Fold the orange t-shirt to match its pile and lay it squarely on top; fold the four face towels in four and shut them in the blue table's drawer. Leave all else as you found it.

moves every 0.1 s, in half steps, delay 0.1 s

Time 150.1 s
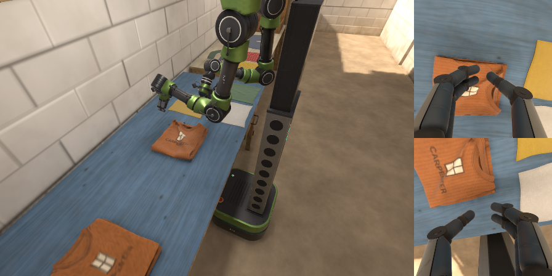C542 R498672516493600504551500586028t500477645i512522646m488522647e593641545 L436679527477597513537497593012t500515645i512486646m488486647e515640456

B454543450
B452545447
B449548444
B448550442
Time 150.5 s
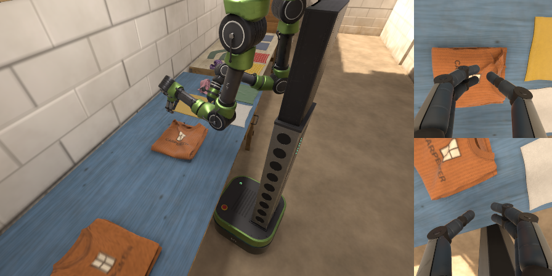C542 R511672501493600505563500578028t500477645i512522646m488522647e610641515 L451679521479597516550497586012t500515645i512486646m488486647e519640439

B446551441
B446551441
B446551441
B447551441
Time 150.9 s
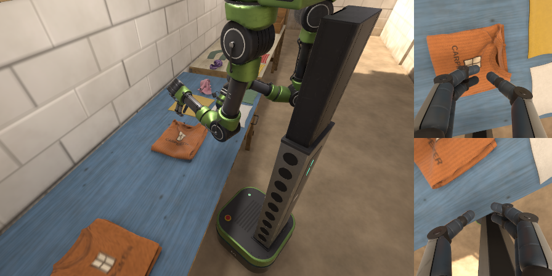C542 R523672482494600506575500566028t500477645i512522646m488522647e622641478 L467679512482597519564497577012t500515645i512486646m488486647e520640420

B448549442
B451547445
B453544449
B456541452
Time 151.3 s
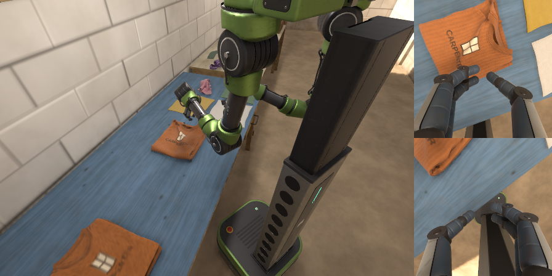C542 R530671462495600507585500552028t500477645i512522646m488522647e628641443 L481679501486596522576497565012t500515645i512486646m488486647e518640402

B460537456
B465533461
B469528467
B474523472
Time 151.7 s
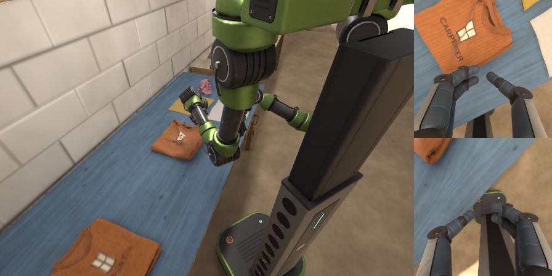C542 R534671446496600508591500541028t500477645i512522646m488522647e629641417 L490679491488596524583497555012t500515645i512486646m488486647e514640389

B479518478
B485513484
B491507491
hold
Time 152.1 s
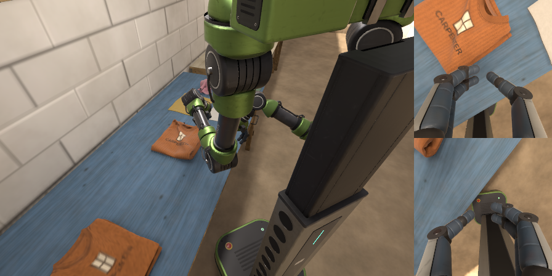C542 R535671438497600508593500536028t500477645i512522646m488522647e628641406 L493679486490596524586496550012t500515645i512486646m488486647e512640384

hold
L502502502
hold
hold
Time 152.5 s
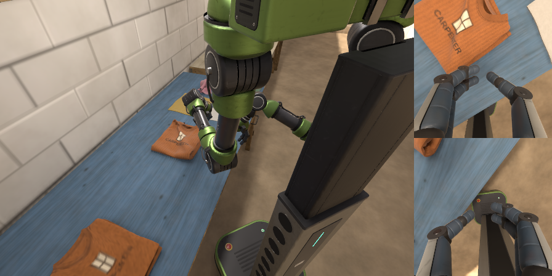C542 R535672439497600508593500536028t500477645i512522646m488522647e629641406 L494679486490597524587497550012t500515645i512486646m488486647e513640384

R466512509505492495500t500497500i500503500m500503500 L471494504501492494500t500503500i500498500m500498500
R433522524507482491500t500489500i500511500m500512500 L439486513500484490500t500511500i500489500m500489500
R405526536508474487500t500489500i500512500 L414480519498478486500t500519500i500481500m500481500
R399524537508472487500 L406478518498478486500t500517500i500483500m500483500
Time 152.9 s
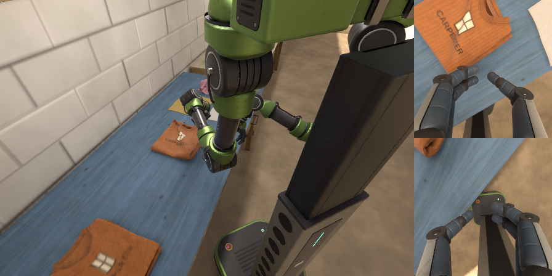C542 R529674441500599511591496541041t500470645i512528647m488528647e618642411 L488678487492597524583493555024t500521646i512480647m488480647e509639387

R397514535508472487500i500504500 L403476511500478486500
R400506529510472487500 L404472505502478486500
R401496525510472489500 L405470501502476486500
R402490521508472489500 L403470499501476484500
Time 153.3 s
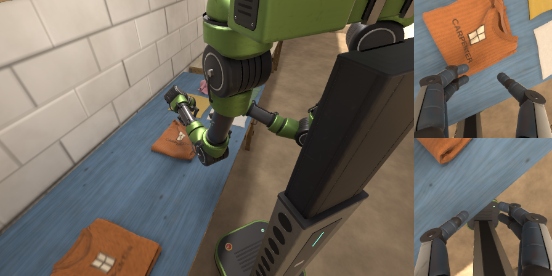C542 R511676447506599516582486556051t500465645i512534647m488534647e598639418 L471673489498597523575486565051t500535645i512466647m488467647e502636393

R402482519508472489500 L400468494501478484500
R402476517508472489500 L398466492502478486500
R407468514508472489500 L397464486504478486500
R409462510506472489500 L400462480504478486500
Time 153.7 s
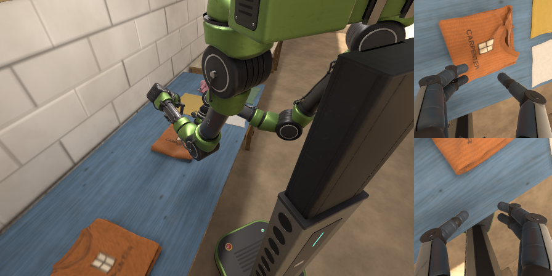C542 R494673451510597522570478568051t500465645i512534647m488534647e579631424 L454668489504597524563479575052t500535645i512466647m488466647e493633397

R412454506506470489500 L399460474504478486500
R415448503504470490500 L399460472504478486500
R419442499504470490500 L398458468504478488500
R424438496504470490500 L396456464504480488500
